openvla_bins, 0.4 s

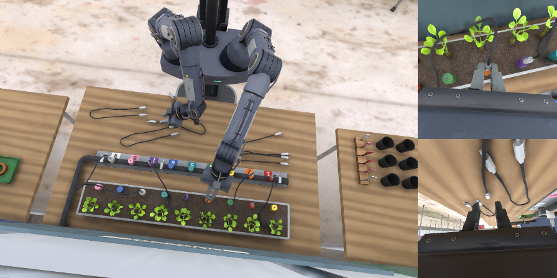R -215 -96 1193, -73 14 67, -14 93 -35, 26. L 5 224 977, -27 79 55, -92 -38 11, 11. Base. Camera 1957, 5 -35 -94

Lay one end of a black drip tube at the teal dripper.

128 128 128 128 128 128 61 126 131 137 128 128 128 0 128 128 128
